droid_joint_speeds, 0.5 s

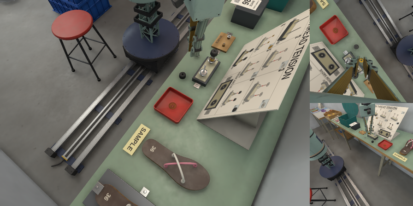R joints 40 45 108 0 27 -86, 605 -486 870, 1 -1 -100, -72 70 -2, 17. Torso joints 146. Camera 792 -947 1381, -31 34 -89, 82 56 -7

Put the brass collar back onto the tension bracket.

[-0.04, 0.05, -0.30, 0.00, 0.25, 0.04, 0.96, 0.000]
